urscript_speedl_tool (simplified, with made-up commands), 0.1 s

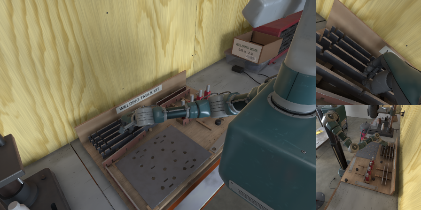R -190 687 681, -13 98 16, -65 -21 74, 0, tips 15 38 124, 24 53 125, 6 53 125, -10 42 56, -22 42 51. Base. Camera 749, -4 62 79, 100 6 0

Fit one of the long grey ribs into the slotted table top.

speedl(in_tool([-0.008, 0.009, -0.161, 0.00, 0.00, 0.00]), a=5)
rq_move(255)
set_thumb([0.000, 0.000, 0.000])
set_index([0.000, 0.000, 0.000])
set_middle([0.000, 0.000, 0.000])
set_ring([0.000, 0.000, 0.000])
set_little([0.000, 0.000, 0.000])
set_base([0.000, 0.000, 0.00])
